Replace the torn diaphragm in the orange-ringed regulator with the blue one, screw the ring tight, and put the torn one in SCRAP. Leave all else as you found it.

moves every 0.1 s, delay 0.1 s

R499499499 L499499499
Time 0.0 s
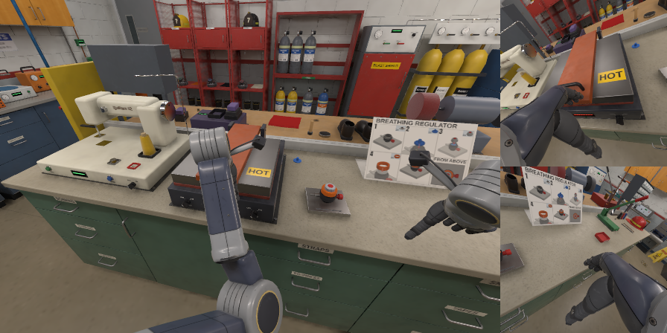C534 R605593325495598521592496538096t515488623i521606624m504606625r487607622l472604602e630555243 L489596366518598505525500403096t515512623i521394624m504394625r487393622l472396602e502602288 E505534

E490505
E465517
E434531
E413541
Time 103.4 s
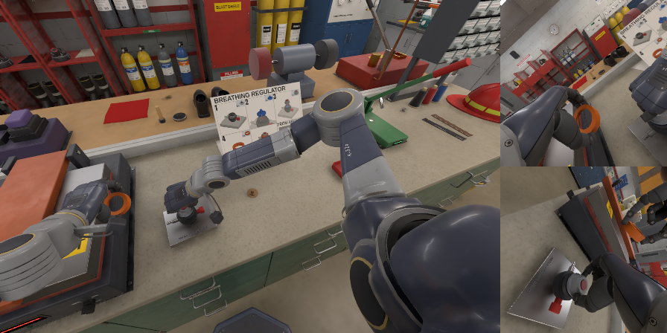C547 R449640335485592536407500463021t516522624i516571625m506545563r490543556l478542551e549558338 L416610320492591540524541412052t514488624i524421625m506420626r490457556l478458551e376551220 E478547

R501503499
R501503499
hold
R501500498
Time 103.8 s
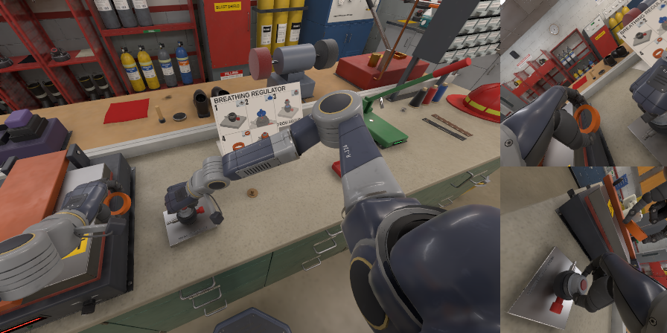C547 R449642336485592536407500463021t516522624i516571625m506545563r490543556l478542551e549559338 L416610320492591540524541412052t514488624i524421625m506420626r490457556l478458551e376551220 E478547

hold
hold
R501500499500499500500t501510498i501490499
R501500499500498500500t500503500i500497500 Lt503480497i499509499
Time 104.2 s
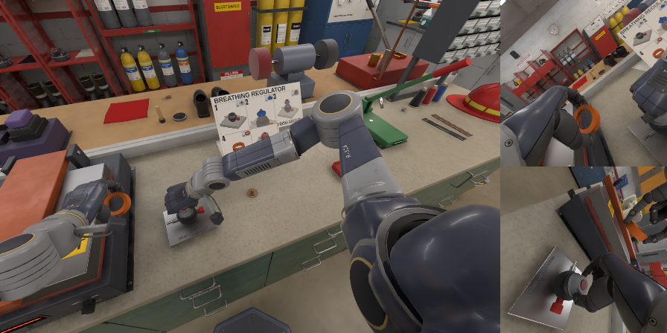C547 R449642335485592536407500462021t516522624i516571625m506545563r490543556l478542551e549559338 L416610320492591540524541412052t514488624i524421625m506420626r490457556l478458551e376551220 E478547

R501499499501498500500t500499500i500501500
R501498499501498500500t500498500i500502500
R501490499t500497500i500503500
R503481500t500496500i500504500
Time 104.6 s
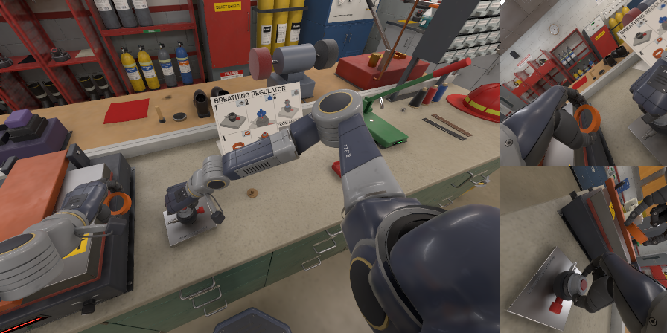C547 R449641335484592536409500460024t516520625i515574625m506545563r490543556l478542551e549558338 L416610320492591540524541412052t515488624i524421625m506421626r490457556l478458551e376551220 E478547

R513477505500503500500t500492500i500507500m500499505r500498504l500498504e514483498
R524478512499507500500i500505500m500498507r500499503l500499503e523480496 L502499499500499500500
R534486517499510500500m500498507r500498506l501498506e530483494 L507502502499494499500
R542496521500513500500m500500506r500499504l501499504e534490493 L512504505497489497500
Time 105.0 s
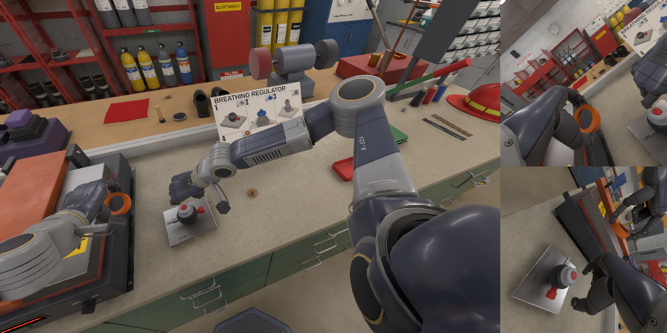C547 R456632339487592536406500466034t515513625i515580625m506543568r490542559l478540554e555551337 L416610320491591540526541413052t516488624i524421625m506421626r490457556l478458551e376551221 E478547

R545501524500514500500m500501504r500500504l500500503e536494491 L515506507496486496500
R545502524500513500500i500501500m500501503r500500502l500500502e536498489 L516508508496483496500
R544502523500513500500r500500502e534500488 L516508507496482496500
R543501523500514500500e532499487 L516507506496483496500t500480497m500512497
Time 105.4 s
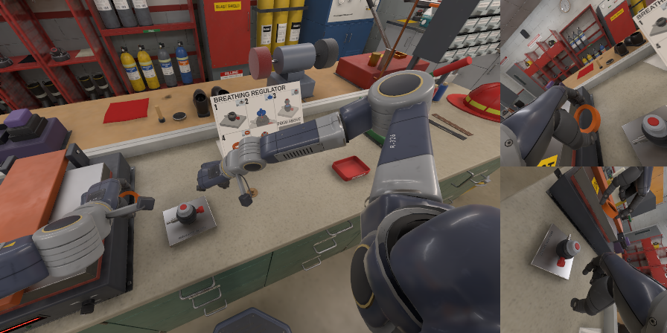C547 R476631350494592538401500486035t515512625i515581625m506543574r490541564l478539558e571547333 L422613323489594532548533419052t516488624i524421625m506421626r490457556l478458551e377555238 E478547

R544502522500514500500r500500502l501500501e529500486 L516507506496483496500
R543503522501513499500r500499501 L516508507496482496500
R540509522501512499500r500499501 L516508507496482496500
R536516519500511500500 L515508507496483496500
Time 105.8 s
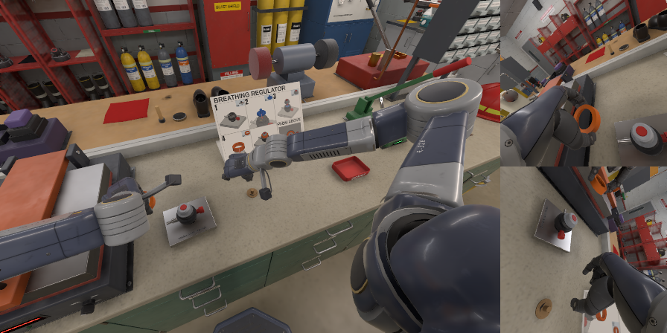C547 R495633361502592539400500506036t515512625i515581625m506544574r490540566l479539559e585548326 L429617326488596524570525433052t515488624i524421625m507421626r490457556l478458551e384562259 E478547

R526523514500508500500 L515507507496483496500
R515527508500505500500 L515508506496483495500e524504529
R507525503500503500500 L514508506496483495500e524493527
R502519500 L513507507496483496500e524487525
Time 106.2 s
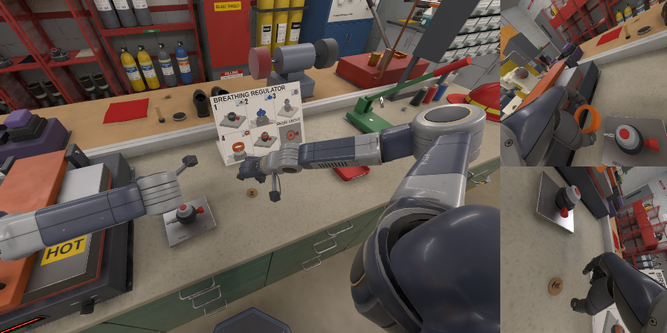C547 R505644366506592538402499517036t515512625i515581625m506544574r490540566l479539560e592557322 L436620329490598514587516453052t515488624i524421625m507421626r490457556l478458551e394568273 E478547

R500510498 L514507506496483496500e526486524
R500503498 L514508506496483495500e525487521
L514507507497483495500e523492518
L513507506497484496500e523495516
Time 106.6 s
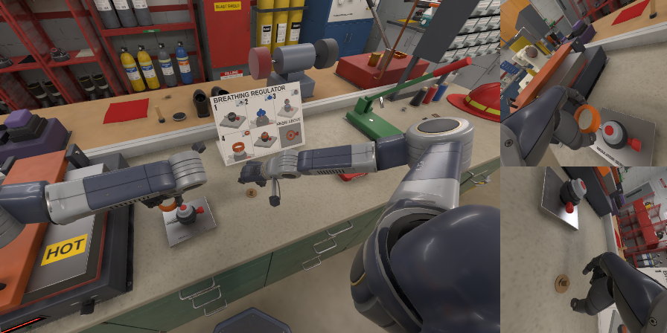C547 R505648366506592538402500518036t515512625i515581625m506544574r490540566l479539560e593563322 L442624332494600506597507477052t515488624i524421625m507421626r490457556l478458551e405562283 E478547

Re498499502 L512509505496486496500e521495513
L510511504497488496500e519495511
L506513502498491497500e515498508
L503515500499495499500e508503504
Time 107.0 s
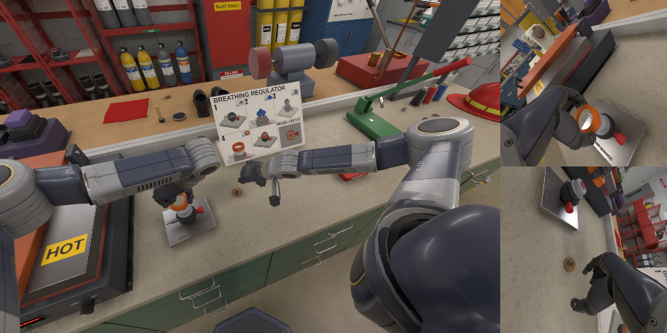C547 R505648366506592538402500518036t515512625i515581625m506544574r490540566l479539560e593564322 L448629335499600500600501498052t515488624i524421625m507421626r490457556l478458551e414561289 E478547

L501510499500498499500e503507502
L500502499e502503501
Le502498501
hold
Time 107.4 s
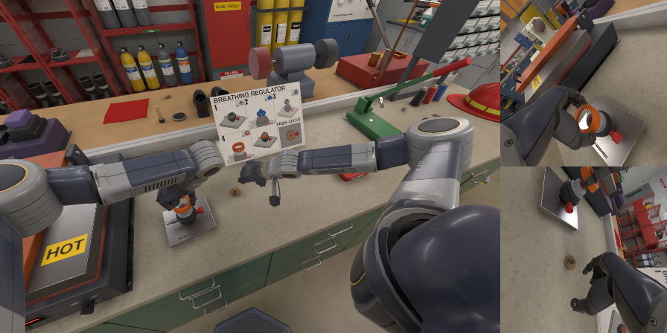C547 R505648366506592538402500518036t515512625i515581625m506544574r490540566l479539560e593563322 L448633335500600500600500501052t515488624i524421625m507421626r490457556l478458551e416561290 E478547

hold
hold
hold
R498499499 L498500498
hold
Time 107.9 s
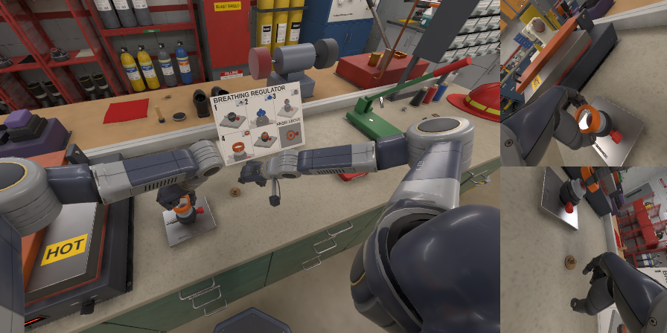C547 R505648366506592538402500518036t515512625i515581625m506544574r490540566l479539560e593563322 L448633335500600500600500501052t515488624i524421625m507421626r490457556l478458551e416561291 E478547

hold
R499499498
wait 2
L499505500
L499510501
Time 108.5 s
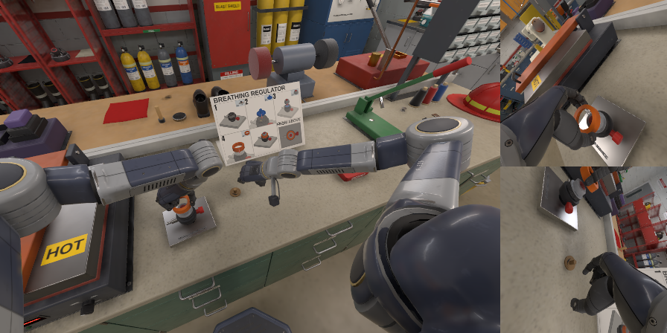C547 R505648366506592538402500518036t515512625i515581625m506544574r490540566l479539560e593563322 L448633335500600500600500501052t515488624i524421625m507421626r490457556l478458551e416561290 E478547

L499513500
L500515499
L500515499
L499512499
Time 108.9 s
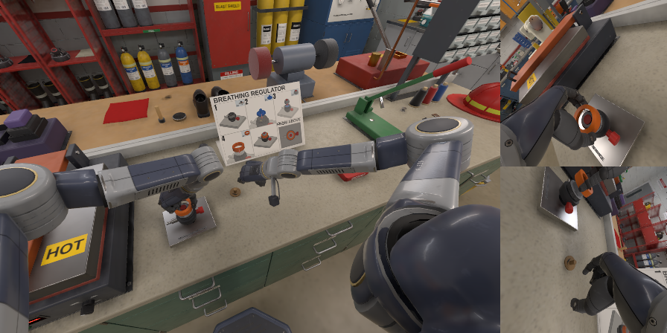C547 R505648366506592538402500518036t515512625i515581625m506544574r490540566l479539560e593563322 L448638335500600500600500501052t515488624i524421625m507421626r490457556l478458551e417564291 E478547

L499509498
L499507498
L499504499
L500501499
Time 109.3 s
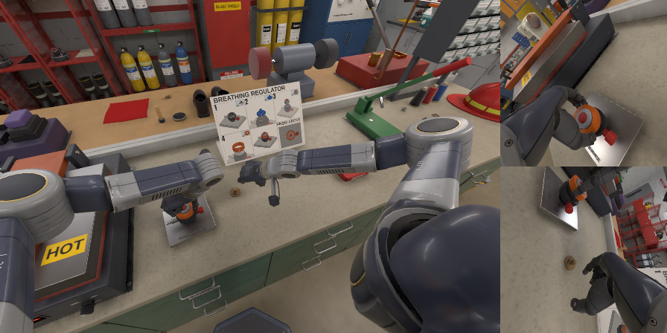C547 R505648366506592538402500518036t515512625i515581625m506544574r490540566l479539560e593563322 L448643335500600500600500501052t515488624i524421625m507421626r490457556l478458551e418567291 E478547

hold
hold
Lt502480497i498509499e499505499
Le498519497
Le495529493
